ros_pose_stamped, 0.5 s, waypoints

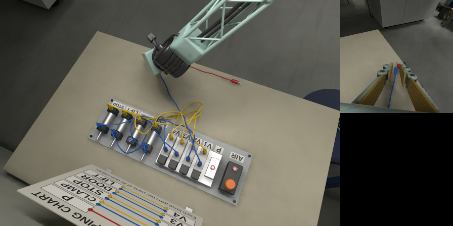R 1017 342 51, 53 -41 -75, -60 -80 1, 27. Camera 647 814 839, 22 -31 -92, -90 -42 -8
pose: {position: {x: 1.0171, y: 0.3424, z: 0.0506}, orientation: {x: 0.886, y: -0.297, z: 0.338, w: 0.116}}
gripper: {position: 0.0266}

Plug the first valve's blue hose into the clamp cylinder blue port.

pose: {position: {x: 1.0172, y: 0.3428, z: 0.0292}, orientation: {x: 0.884, y: -0.301, z: 0.338, w: 0.116}}
gripper: {position: 0.0196}
